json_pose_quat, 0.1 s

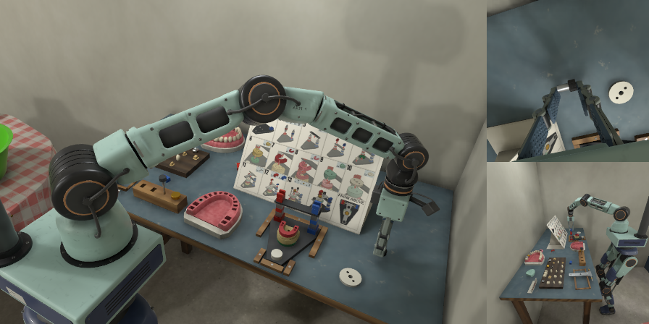R 464 -508 887, -1 -2 -100, -100 0 1, 35. Base. Camera -292 -499 1586, 73 39 -56, 47 -88 1
{"arm": {"position": [0.464, -0.508, 0.887], "rotation": [0.008, 0.708, -0.706, 0.004], "gripper": 0.035}, "base": [0.000, 0.000, 0.000]}

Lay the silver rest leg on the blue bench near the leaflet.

{"arm": {"position": [0.464, -0.508, 0.886], "rotation": [0.008, 0.708, -0.706, 0.003], "gripper": 0.029}}
